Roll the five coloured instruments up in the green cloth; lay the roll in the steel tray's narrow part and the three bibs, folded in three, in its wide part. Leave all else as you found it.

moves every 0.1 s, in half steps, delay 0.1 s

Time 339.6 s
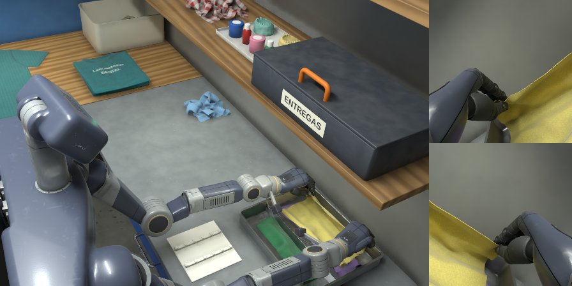C538 R622763472553575541559433545000t513546623i523550626m502548626r487547622l472549610e512742401 L593762519562575524430566473000t516456624i522447626m506450626r487453622l472451609e470745472

R477508488494500506500 L478512487498500508500
R477510488494500506500 L478510487498500508500
R478510487494500506500 L478510487497500506500
R478510487494500506500 L477510488497500506500
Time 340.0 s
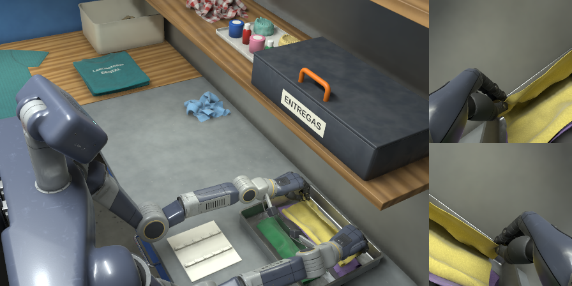C538 R617765470549578538562438548000t513546623i523550626m502548626r487547622l472549610e508744402 L589765517558578523427562472000t516456624i522447626m506450626r487453622l472451609e468748470

R477508488496500505500 L477508488497500506500
R476508486496500505500 L477508488497500506500
R478506487497500506500 L477508488498500508500
R479506489496500505500 L479506489
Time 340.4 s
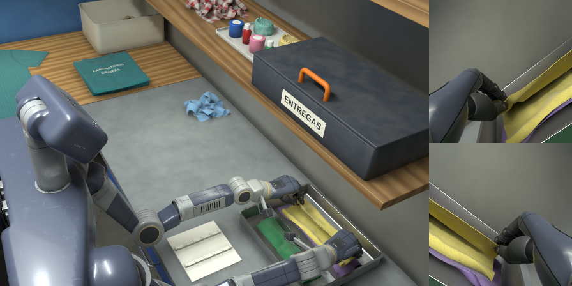C538 R612768467545582535565443550000t513546623i523550626m502548626r487547622l472549610e502748403 L583768514553582521423557470000t516456624i522447626m506450626r487453622l472451609e464751467

R482504490496500505500 L483502491498500504500
R486502492 L486502492498500504500
R490500494498500501500 L490500494499500503500
R492500495498500501500 L494500497
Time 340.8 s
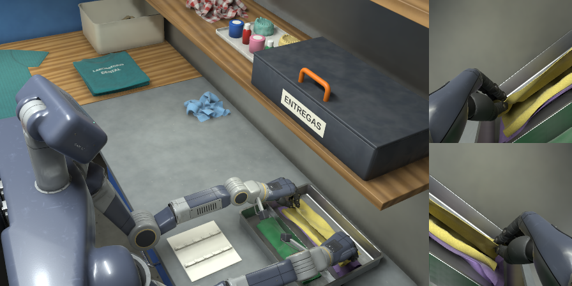C538 R609769465544584533566445551000t513546623i523550626m502548626r487547622l472549610e500750402 L580769512551584520422555469000t516456624i522447626m506450626r487453622l472451609e462752466

L496500498
hold
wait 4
R500498500
hold
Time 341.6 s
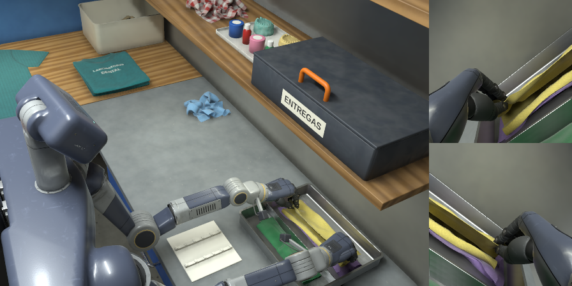C538 R609769465543584533567446551000t513546623i523550626m502548626r487547622l472549610e500750402 L580769512551584520422555470000t516456624i522447626m506450626r487453622l472451609e462752466

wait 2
Rt505523489i497484493m503492496r500502500l500502500 Lt502475487i497517493m498509495r500498500l499498500
R496498498t503506496i498498498m502502498r499510501l497510501 L497498499t500492495i498504497m498498498r499490501l500493501
Rt502485501i500512500m502516499r500515501l499518501 Lt499513500i499489500m498485499r500481500l498482501
Rt503478502i501513499m500517500r500517500l500521500 Lt500520501i500485500m500480500r499478501l500481500
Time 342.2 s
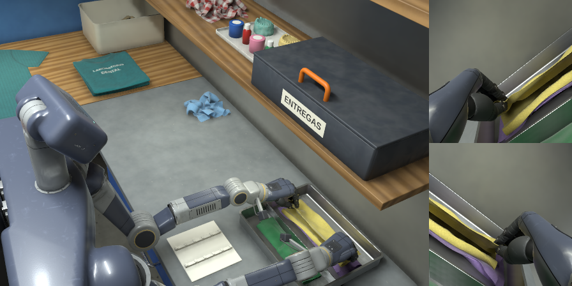C538 R609769465543584533567446551000t512546623i520551626m503550627r487550622l472551610e500750402 L580769512551584520422555470000t515456624i521446626m504451625r487450622l472449609e462752466

Rt503476502i500516500m501514499r501511500l502514499 Lt500523501i500484499m500482500r501486500l501488499
Rt501486501i500512500m500510500r501508499l502506499 Lt500513501i500491499m500491500r501494499l501493499
Rt500496500i500506500m501505500r500505500l501502499 Lt500504500i500497499m500498500l501496500
Li500501500
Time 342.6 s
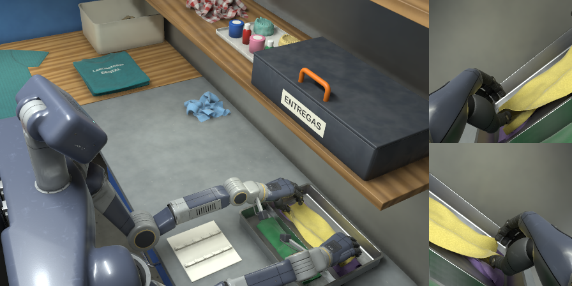C538 R609769464543584533567446551031t515523624i521570626m504568625r488567622l473571610e500750402 L580769512551584520422554470032t515477624i521430625m504430625r488430622l472430609e462752466

Ri500499500
Rt500501500
Rm500499500 L496498498
R496498498
L496498498
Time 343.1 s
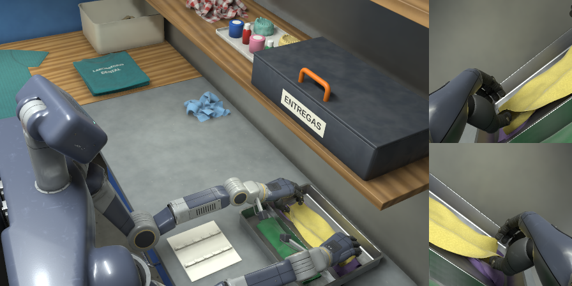C538 R609769464543584533567446551030t515524624i521569625m504570626r487569622l473572609e500750402 L580769512551584520422554470030t515476624i521431625m504431625r488430621l473428609e462753466

L495498499
R495498499 L495498499
R491496496499500503500 L494496497499500503500
R490496494498500504500 L490494494498500504500
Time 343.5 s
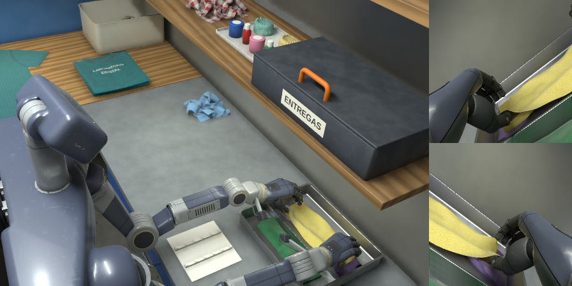C538 R608769464543584533567446551030t515524624i521569625m504569626r487569622l473572609e499750402 L579769512551584520422554470030t515476624i521431625m504431625r488430621l473428609e461753465

R489492493498500504500 L489492493498500504500
R484488493498500504500 L486490492499500505500
R482486492498500504500 L483486491
R481478491497500502500 L481478491499500503500
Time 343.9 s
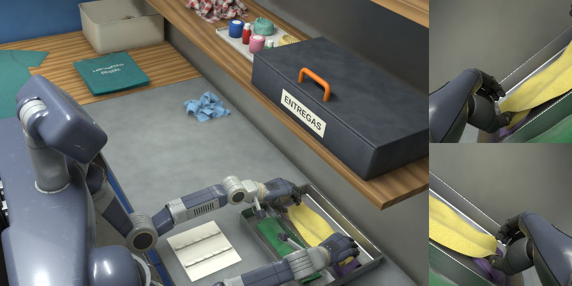C538 R606768463541586531568448552030t515524624i521569625m504569626r487569622l473572609e498751402 L577768510548586519420551469030t515476624i521431625m504431625r488430621l473428609e460753465

R481466488497500502500 L479468489498500504500
R479456489498500504500 L480456486498500504500
R477450488496500505500 L478448487499500505500
R478448487496500505500 L478448487499500505500
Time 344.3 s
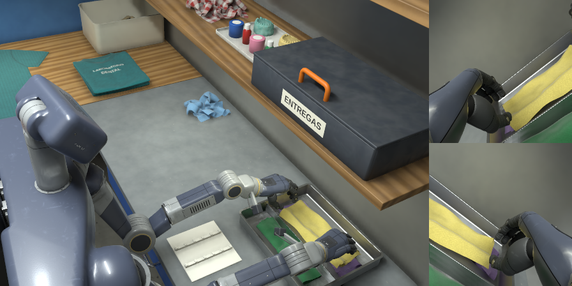C538 R601759460538588529570452553030t515524624i521569625m504569626r487569622l473572609e496751403 L572760507545588517419548468030t515476624i521431625m504431625r488430621l473428609e460754463

R479452489498500504500 L479454489498500504500
R483464491 L482464490499500503500e509492492
R487476494 L486476492
R491486496 L492486495
